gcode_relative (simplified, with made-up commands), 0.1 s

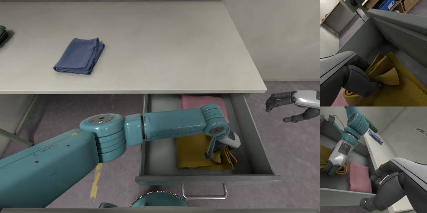R 418 -383 840, 13 20 -97, 52 82 24, 50, tips 15 15 125, 21 79 125, 4 80 125. L 352 -226 687, 0 10 -99, 1 99 10, 9, tips 19 -36 124, 20 -61 125, 4 -59 125. Base. Head 0 57. Camera 177 0 1255, 54 0 -84, 0 -100 0

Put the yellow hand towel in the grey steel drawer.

T1 G91 G1 X0.0 Y0.0 Z0.0 A0.0 B0.0 C0.0 S50.0
T2 G91 G1 X-0.7 Y-0.9 Z0.7 A-1.0 B0.0 C0.0 S21.0
T2 M100 (thumb) -2.0 6.1 0.2
T2 M100 (index) 0.8 -4.1 0.1
T2 M100 (middle) 0.1 -5.0 0.4
